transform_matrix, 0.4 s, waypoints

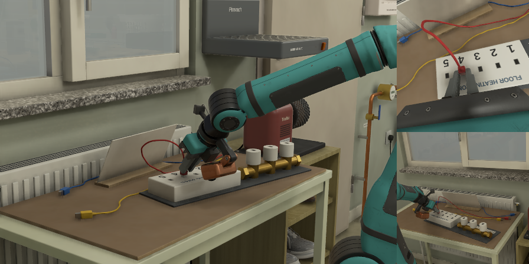R 507 61 87, 62 -20 -76, -31 -95 0, 14. Base. Camera -311 1401 512, 49 -84 -21, -86 -51 1
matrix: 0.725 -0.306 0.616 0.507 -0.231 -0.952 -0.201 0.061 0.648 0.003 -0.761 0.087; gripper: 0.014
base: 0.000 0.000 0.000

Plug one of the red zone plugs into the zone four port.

matrix: 0.731 -0.306 0.610 0.507 -0.233 -0.952 -0.199 0.061 0.642 0.003 -0.767 0.078; gripper: 0.000
